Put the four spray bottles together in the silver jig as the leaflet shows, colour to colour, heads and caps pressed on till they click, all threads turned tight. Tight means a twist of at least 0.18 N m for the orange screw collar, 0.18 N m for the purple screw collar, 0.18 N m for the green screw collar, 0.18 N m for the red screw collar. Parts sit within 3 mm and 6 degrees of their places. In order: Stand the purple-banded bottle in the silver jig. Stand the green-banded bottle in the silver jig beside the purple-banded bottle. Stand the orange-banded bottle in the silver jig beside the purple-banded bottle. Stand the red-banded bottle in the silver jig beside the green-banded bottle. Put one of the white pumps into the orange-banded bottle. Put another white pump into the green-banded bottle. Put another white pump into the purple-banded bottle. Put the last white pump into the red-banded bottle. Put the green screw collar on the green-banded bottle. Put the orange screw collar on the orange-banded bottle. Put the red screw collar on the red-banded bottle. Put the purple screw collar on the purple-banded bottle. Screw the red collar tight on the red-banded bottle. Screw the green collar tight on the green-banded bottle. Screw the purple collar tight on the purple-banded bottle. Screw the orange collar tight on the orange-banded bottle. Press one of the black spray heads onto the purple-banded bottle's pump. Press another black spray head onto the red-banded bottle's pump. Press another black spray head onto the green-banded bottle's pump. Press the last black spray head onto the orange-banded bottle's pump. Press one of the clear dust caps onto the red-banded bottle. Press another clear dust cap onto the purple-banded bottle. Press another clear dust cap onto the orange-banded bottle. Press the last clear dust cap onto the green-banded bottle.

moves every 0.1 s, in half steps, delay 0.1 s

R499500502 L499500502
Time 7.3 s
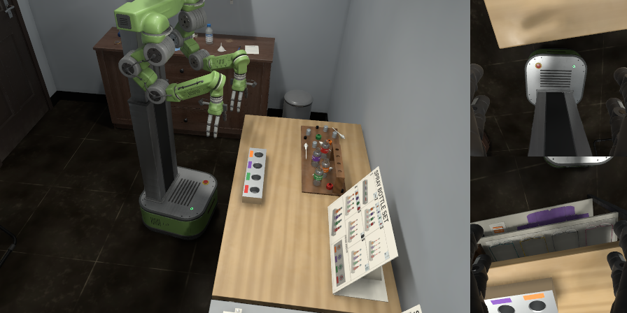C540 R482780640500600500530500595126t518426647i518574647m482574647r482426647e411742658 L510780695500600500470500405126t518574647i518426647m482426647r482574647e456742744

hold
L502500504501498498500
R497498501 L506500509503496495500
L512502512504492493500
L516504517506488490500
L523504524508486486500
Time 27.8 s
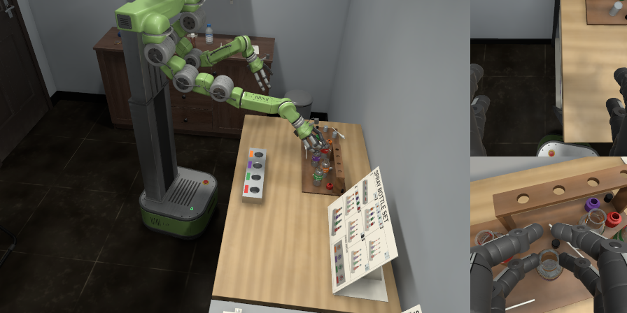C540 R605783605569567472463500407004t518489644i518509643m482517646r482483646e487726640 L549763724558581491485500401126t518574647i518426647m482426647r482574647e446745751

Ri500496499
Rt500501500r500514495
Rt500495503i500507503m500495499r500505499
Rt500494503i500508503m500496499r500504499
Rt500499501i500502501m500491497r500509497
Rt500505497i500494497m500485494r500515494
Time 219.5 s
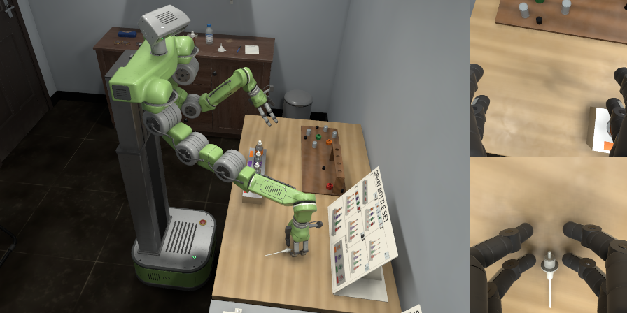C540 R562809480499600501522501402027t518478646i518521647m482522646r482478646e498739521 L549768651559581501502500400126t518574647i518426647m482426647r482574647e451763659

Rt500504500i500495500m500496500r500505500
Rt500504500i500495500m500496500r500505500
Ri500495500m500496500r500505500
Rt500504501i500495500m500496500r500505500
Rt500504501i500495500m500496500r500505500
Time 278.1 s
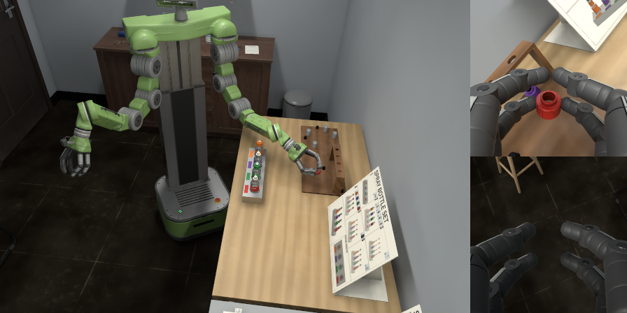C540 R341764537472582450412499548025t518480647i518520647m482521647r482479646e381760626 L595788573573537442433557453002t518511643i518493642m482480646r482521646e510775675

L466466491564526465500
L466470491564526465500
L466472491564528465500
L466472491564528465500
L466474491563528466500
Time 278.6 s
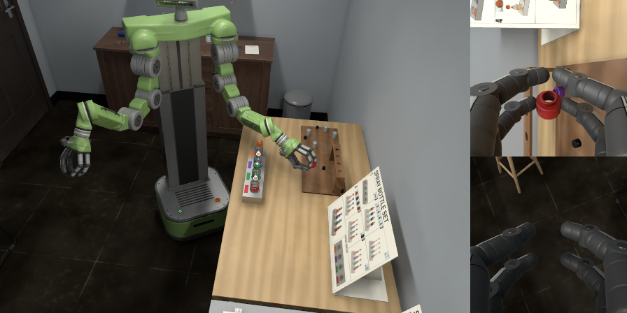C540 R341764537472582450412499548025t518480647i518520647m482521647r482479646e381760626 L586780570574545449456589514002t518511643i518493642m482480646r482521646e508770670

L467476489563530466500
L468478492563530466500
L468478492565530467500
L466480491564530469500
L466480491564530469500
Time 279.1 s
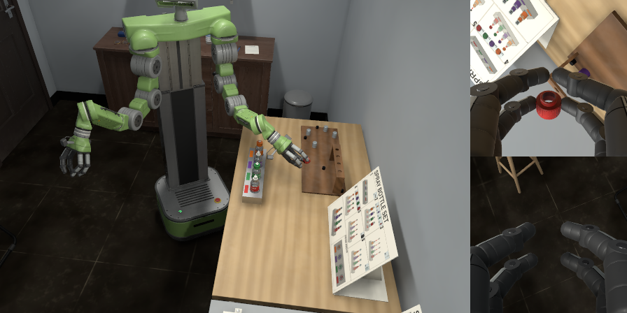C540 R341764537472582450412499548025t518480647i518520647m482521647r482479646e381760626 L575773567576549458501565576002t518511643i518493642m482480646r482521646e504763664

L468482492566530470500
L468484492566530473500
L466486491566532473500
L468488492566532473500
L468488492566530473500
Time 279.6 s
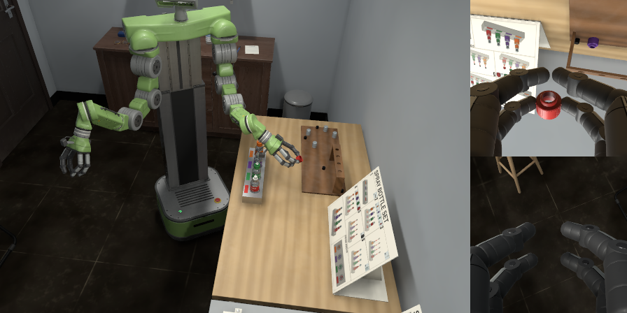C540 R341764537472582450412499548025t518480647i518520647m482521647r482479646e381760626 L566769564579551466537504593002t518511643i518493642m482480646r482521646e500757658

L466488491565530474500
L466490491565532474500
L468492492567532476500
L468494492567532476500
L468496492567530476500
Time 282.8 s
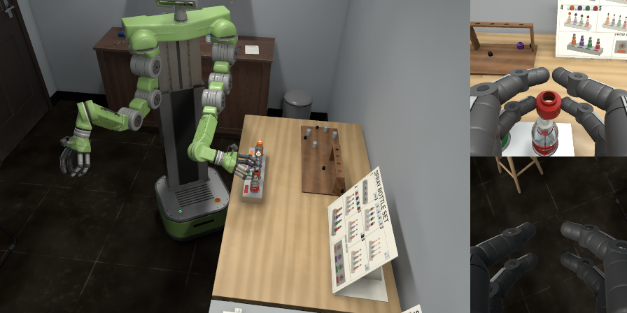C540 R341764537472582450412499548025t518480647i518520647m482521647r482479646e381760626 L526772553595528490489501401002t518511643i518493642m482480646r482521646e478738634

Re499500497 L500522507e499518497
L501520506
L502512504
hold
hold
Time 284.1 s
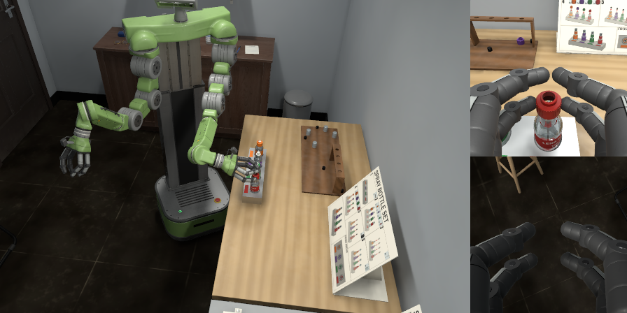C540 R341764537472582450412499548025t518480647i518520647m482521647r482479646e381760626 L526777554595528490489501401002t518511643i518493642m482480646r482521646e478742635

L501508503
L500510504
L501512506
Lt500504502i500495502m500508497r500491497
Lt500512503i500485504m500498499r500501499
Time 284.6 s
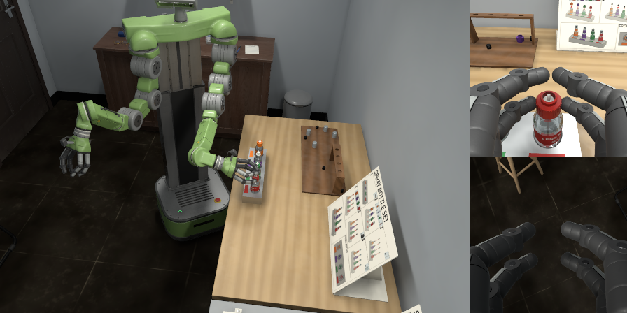C540 R341764537472582450412499548025t518480647i518520647m482521647r482479646e381760626 L526780554595528490489501401003t518511643i518492642m482480646r482521646e478743634

Lt500517503i500480504m500492500r500507500
Lt500514502i500483503m500491501r500509501
Lm500492501
Lm500496500r500503500
Lm500499500r500501500
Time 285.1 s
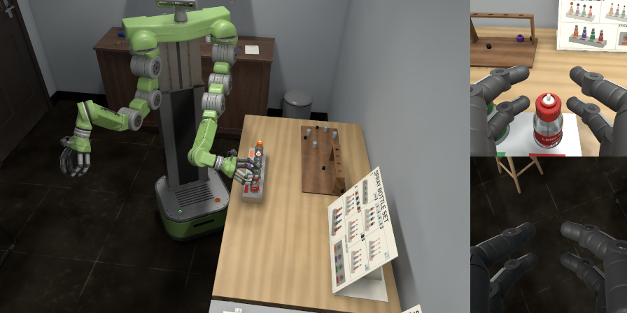C540 R341764537472582450412499548025t518480647i518520647m482521647r482479646e381760626 L526780554595528490489501401041t518529647i518472647m482471647r482529647e478743634

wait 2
L500484504e500504500
Re499498497 L502470504497498501500e501514506
L513460506484494507500
L529458506467488512500
L547464508443480519500
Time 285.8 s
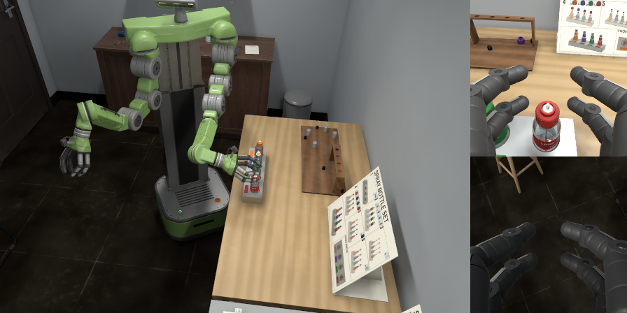C540 R341764537472582450412499548025t518480647i518520647m482521647r482479646e381760626 L527774554595530490491496400042t518529647i518471647m482471647r482529647e479745636

L557474510427474523500
L564478511420470526500
L562482510419468528500
L557482510421466529500
L552484511421464529500
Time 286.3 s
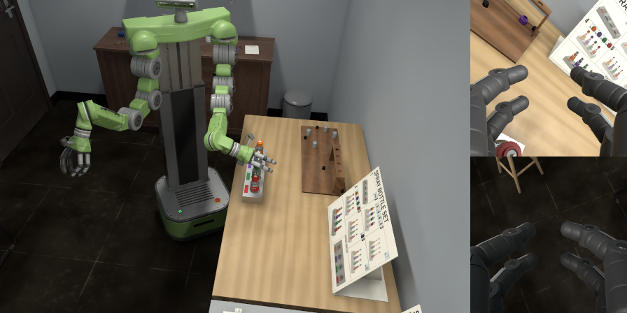C540 R341764537472582450412499548025t518480647i518520647m482521647r482479646e381760626 L543768555588546488526432431042t518529647i518471647m482471647r482529647e490748640

L549484512422462527500
L546488512424460528500
L544490513424458531500
L544492513426456529500
L541492514426456529500
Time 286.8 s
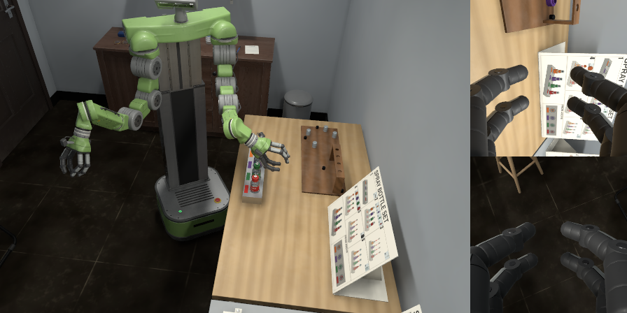C540 R341764537472582450412499548025t518480647i518520647m482521647r482479646e381760626 L554765557580557482558418498042t518529647i518471647m482471647r482529647e497749643

L538494514427454530500
L535496515429454531500
L534498517429452531500
L533500518431452532500
L532502517430452534500
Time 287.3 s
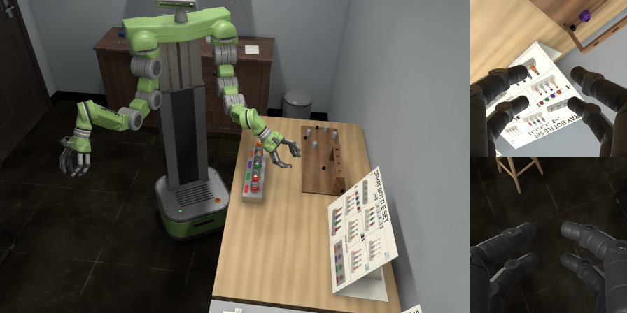C540 R341764537472582450412499548025t518480647i518520647m482521647r482479646e381760626 L565764561571564472558468575042t518529647i518471647m482471647r482529647e505753649

L532506517431450535500
L531508519431450535500
L531508519431450535500
L530512521433450536500
L530512521435450537500
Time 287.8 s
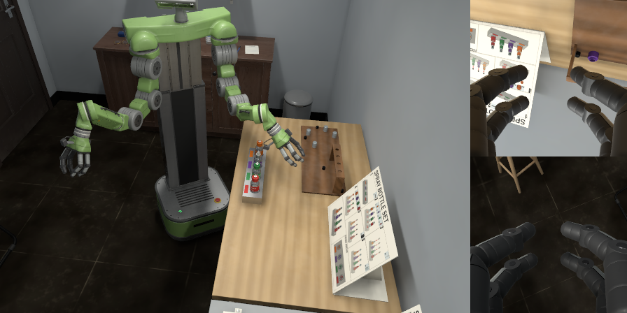C540 R341764537472582450412499548025t518480647i518520647m482521647r482479646e381760626 L572766564565566462521532592042t518529647i518471647m482471647r482529647e509757654

L530514521435452537500
L530518521434452539500
L530520523434452539500
L530522523433452541500
L529524525433452541500
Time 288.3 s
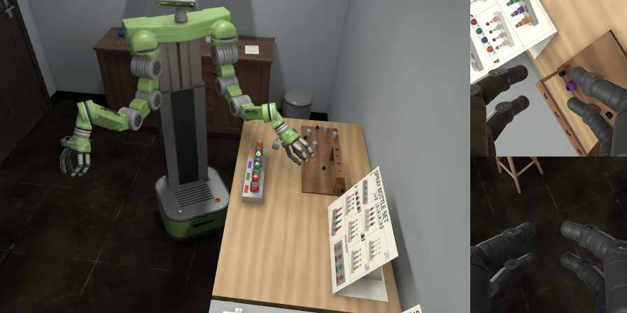C540 R341764537472582450412499548025t518480647i518520647m482521647r482479646e381760626 L581771569561561450458579545042t518529647i518471647m482471647r482529647e512765665

L531526526434454542500
L534528525434454542500
L535532527433456543500
L534536528433458541500
L538538530437462537500
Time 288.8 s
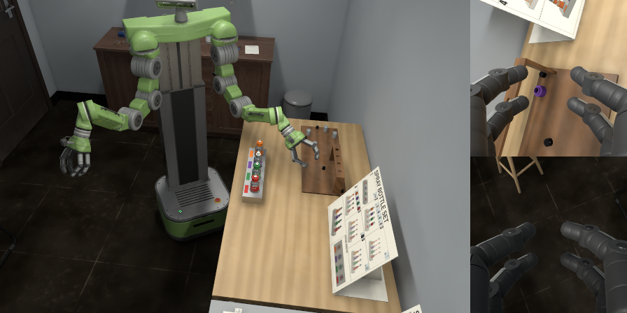C540 R341764537472582450412499548025t518480647i518520647m482521647r482479646e381760626 L590779575562552441424558472042t518529647i518471647m482471647r482529647e512774675

L542542531442466532500
L546546533448472524500
L548552537454478517500
L548554537460482511500
L547548534465486507500
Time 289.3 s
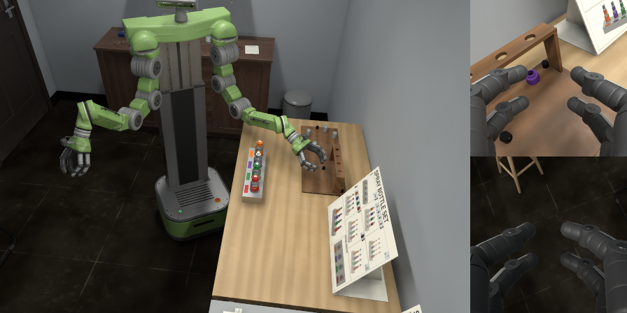C540 R341764537472582450412499548025t518480647i518520647m482521647r482479646e381760626 L602791584567538436428514433042t518529647i518471647m482471647r482529647e512782683

L535534524475490503500
L521520515486494500500
L508508510
L501504506497498501500
hold
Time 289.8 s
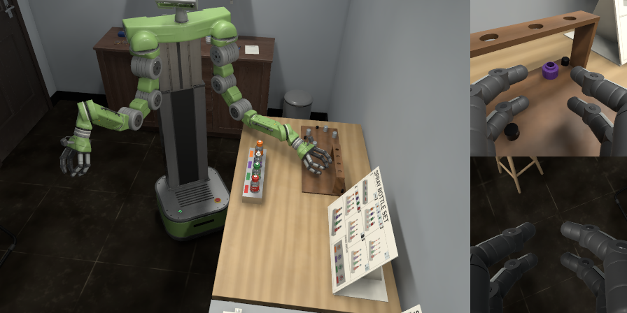C540 R341764537472582450412499548025t518480647i518520647m482521647r482479646e381760626 L609798588570529435432501427042t518529647i518471647m482471647r482529647e512784685

L501498503500500500500
hold
hold
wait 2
L500498500
L499500497
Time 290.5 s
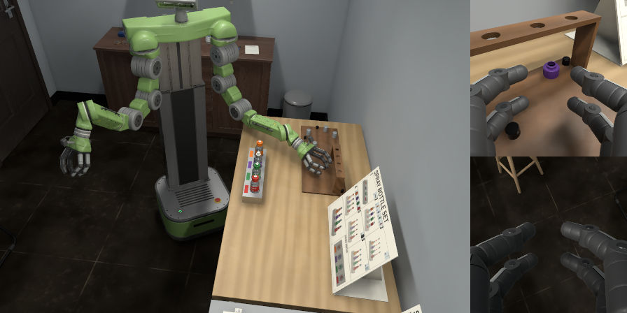C540 R341764538472582450412499548025t518480647i518520647m482521647r482479646e381760626 L609798588570529435432500427042t518529647i518471647m482471647r482529647e512784685

hold
hold
hold
Re502494504 L508500495e508482491
L516502486
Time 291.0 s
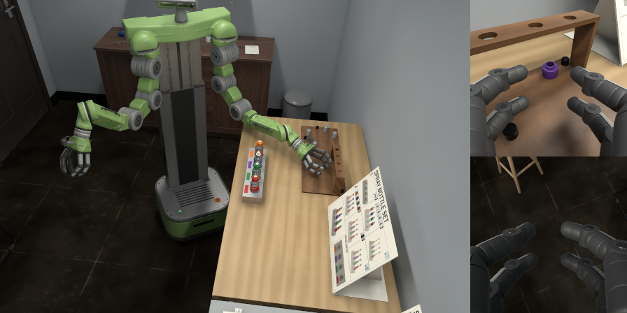C540 R341764537472582450412499548025t518480647i518520647m482521647r482479646e381759626 L609798587570529435432500427042t518529647i518471647m482471647r482529647e513783684

L526504476
L531510472
L531506472
L526508476
L525506478
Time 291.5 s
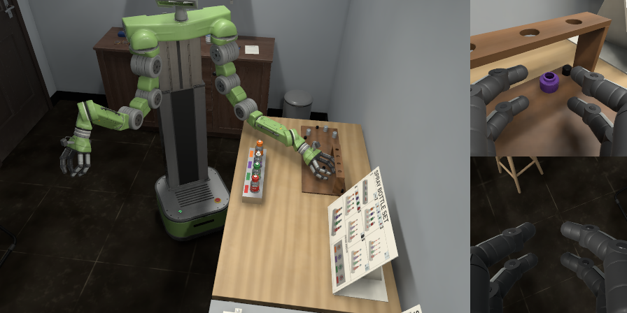C540 R341764537472582450412499548025t518480647i518520647m482521647r482479646e381759626 L617801579570529435432500427042t518529647i518471647m482471647r482529647e520778676

L527506479
L527506479
L524506480
L520504482
L515504488
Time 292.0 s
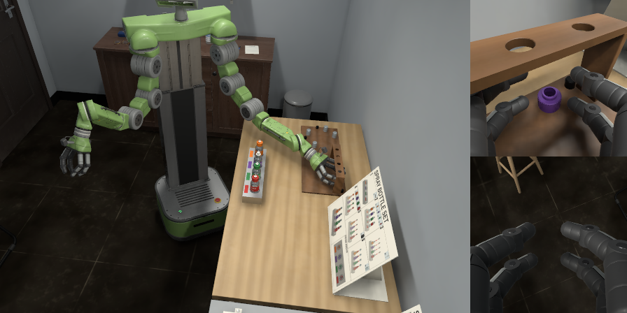C540 R341764537472582450412499548025t518480647i518520647m482521647r482479646e381759627 L624803573570529435432500427042t518529647i518471647m482471647r482529647e527773669

L508500495
hold
hold
Lt500497500i500503500m500503500r500497500
Lt500492500i500509500m500509500r500492500
Lt500488500i500512500m500512500r500488500
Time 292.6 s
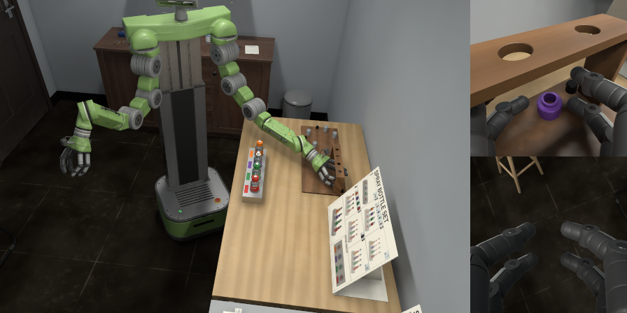C540 R341764538472582450412499548025t518480647i518520647m482521647r482479646e381759627 L625803572570529435432500427039t518527647i518472647m482472647r482528647e528772668

Lt500498499i500503499m500503499r500497499
Lt500495499i500508498m500508498r500492498
Lt500493497i500511495m500513495r500487495
Lt500490497i500514495m500515495r500485495
Li500509497
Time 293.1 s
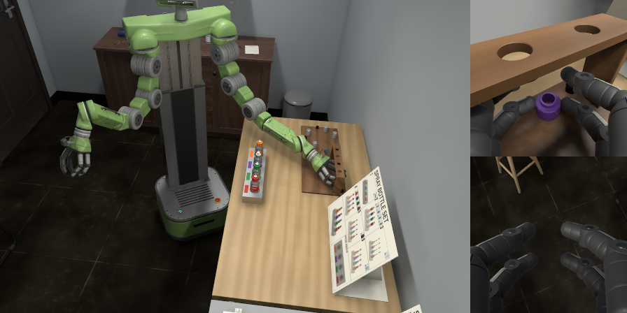C540 R341764538472582450412499548025t518480647i518520647m482521647r482479646e381759627 L625803572570529435432500427012t518515645i518487644m482480646r482520646e528772668

Li500504499
Li500501500
hold
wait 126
L493496507
L485494517
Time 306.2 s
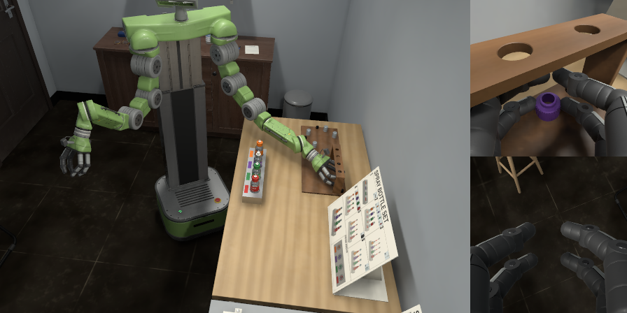C540 R341764537472582450412499548025t518480647i518520647m482521647r482479646e381759627 L624803572570529435432500427002t518511643i518493642m482480646r482520646e528772669

L473488528
L462484538
L453480546
L448476550
L455462543
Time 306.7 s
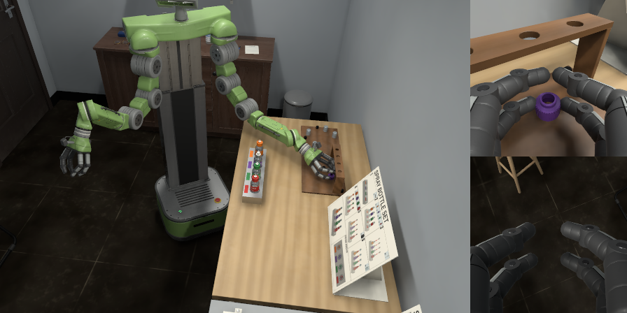C540 R341764538472582450412499548025t518480647i518520647m482521647r482479646e381759627 L615799581570529435432500427002t518511643i518493642m482480646r482520646e520778677

L468442529
L484422514
L497406505
L501398503
L501400503
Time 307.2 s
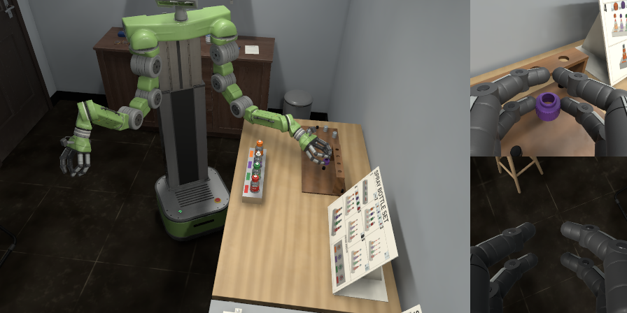C540 R341764537472582450412499548025t518480647i518520647m482521647r482479646e381759626 L609777587570529435432500427002t518511643i518493642m482480646r482520646e514777683

L499414502
L499428502
L499450502
L502470501
L502486501
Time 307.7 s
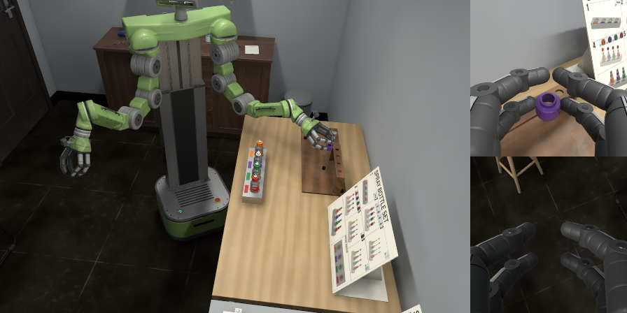C540 R341764538472582450412499548025t518480647i518520647m482521647r482479646e381759626 L609761586570529435432500427002t518511643i518493642m482480646r482520646e516772680

L501494503
hold
hold
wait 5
B500498502
B501493509
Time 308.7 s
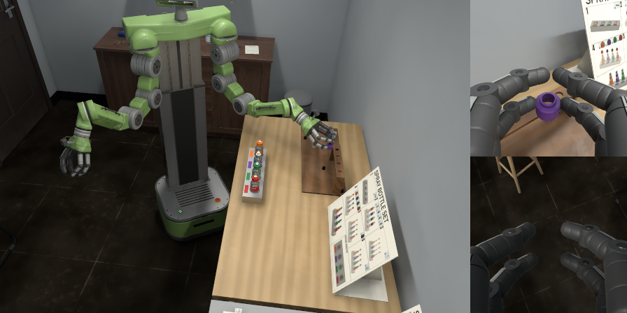C540 R341764537472582450412499548025t518480647i518520647m482521647r482479646e381759626 L609760587570529435432500427002t518511643i518493642m482480646r482520646e516772680

B502484520
B502475532
B503467542
B505460550
B507453558
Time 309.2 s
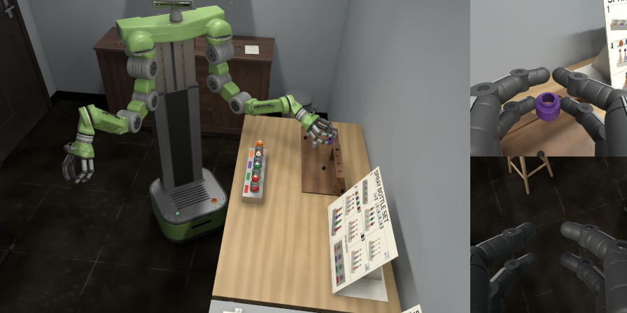C540 R350763522477582447408499538025t518480647i518520647m482521647r482479646e379759612 L611760601577529443441500419002t518511643i518493642m482480646r482520646e507772683

B507448565
B508444571
B509441575
B510439578
B510439579
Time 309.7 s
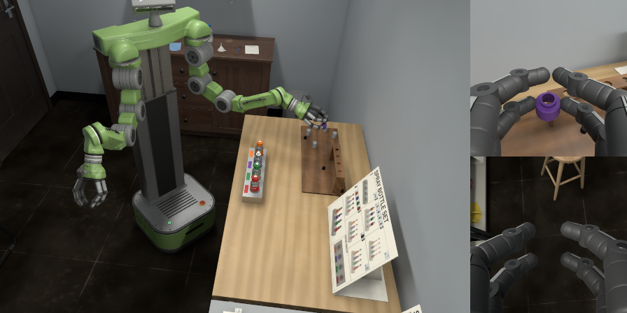C540 R376764489492582443401499513025t518480647i518520647m482521647r482479646e382759582 L608760632589529465464500407002t518511643i518493642m482480646r482520646e485772685

B509439578
B509440576
B509443572
B508447567
B506452561
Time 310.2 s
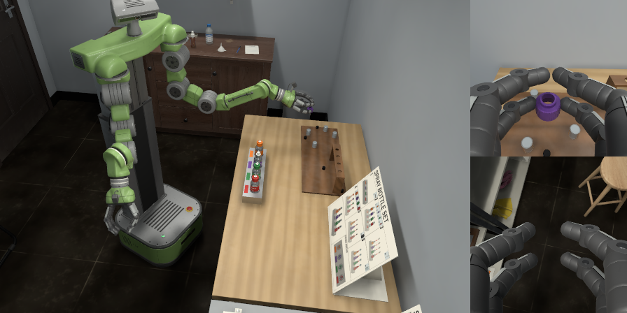C540 R414764461509582443401499484025t518480647i518520647m482521647r482479646e393759554 L595760665595529492492500400002t518511643i518493642m482480646r482520646e464772681

B505458553
B505466544
B504473534
B502481525
B500490514
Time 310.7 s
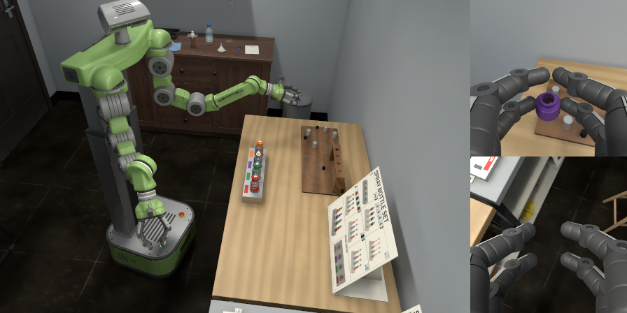C540 R441764450518582445405499468025t518480647i518520647m482521647r482479646e402759540 L584760682595529509509500400002t518511643i518493642m482480646r482520646e453772676

hold
hold
hold
hold
hold
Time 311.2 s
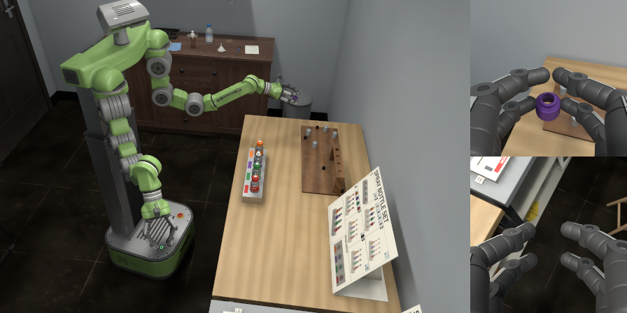C540 R443763451519582445406499466025t518480647i518520647m482521647r482479646e402759539 L583760685595529510510500401002t518511643i518493642m482480646r482520646e452772676

hold
hold
hold
hold
hold
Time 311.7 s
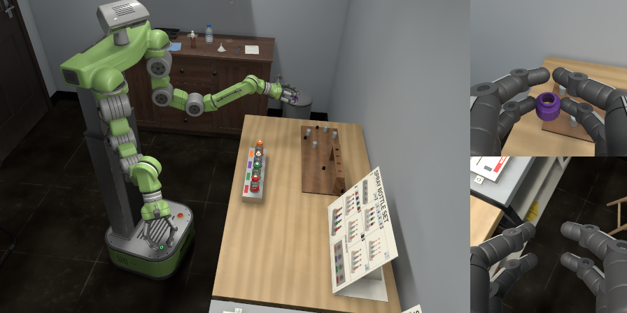C540 R443764450519582446406499466025t518480647i518520647m482521647r482479646e402759539 L583760684595529510510500401002t518511643i518493642m482480646r482520646e452772676

hold
hold
hold
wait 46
L492498490500502500500
L484496476500504500500
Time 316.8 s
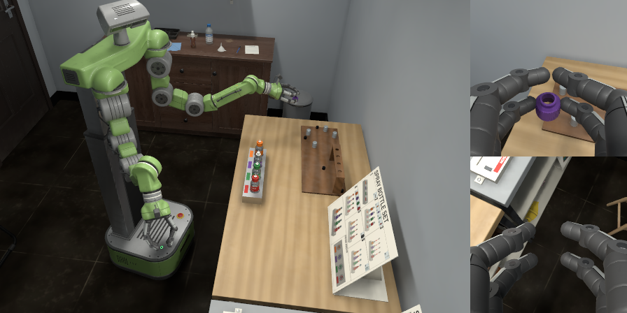C540 R443764451519582446406499466025t518480647i518520647m482521647r482479646e402759539 L582760683595529510510500400002t518511643i518493642m482480646r482520646e451772676

L469494455500506500500
L457492433500510500500
L447492415500514500500
L441494405500514500500
L439498401500516500500
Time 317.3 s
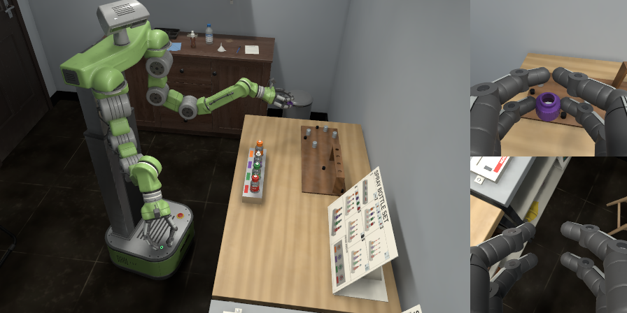C540 R443764450519582446406499466025t518480647i518520647m482521647r482479646e402759539 L572759667596529502502501400002t518511643i518493642m482480646r482520646e444774673

L439500401500516500500
L439502401500516500500
L440508399500516500500
L441512402500516500500
L439516401500516500500
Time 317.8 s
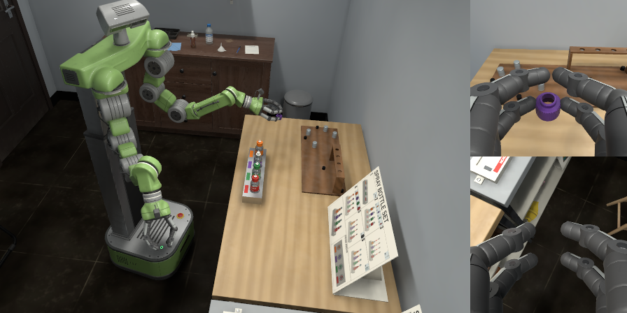C540 R443764450519582446406499466025t518480647i518520647m482521647r482479646e402759539 L554760636595529487486501401002t518511643i518493642m482480646r482520646e430778668

L439518401500516500500
L441520402499516502500
L442526403499516502500
L443528406498516499500
L447526415498516499500
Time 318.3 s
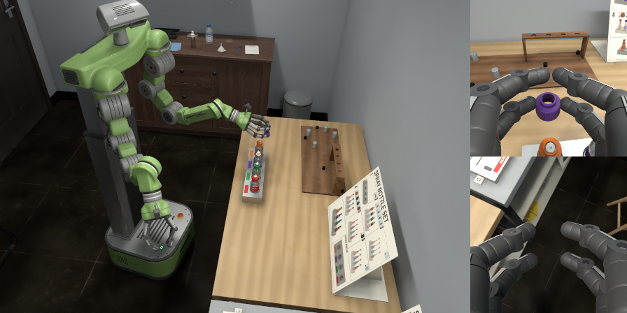C540 R443764450519582446406499466025t518480647i518520647m482521647r482479646e402759539 L538766608592529474473501404002t518511643i518493642m482480646r482520646e424780667

L456522430500512500500
L468516452500508500500
L480510471500506500500
L490506489
hold
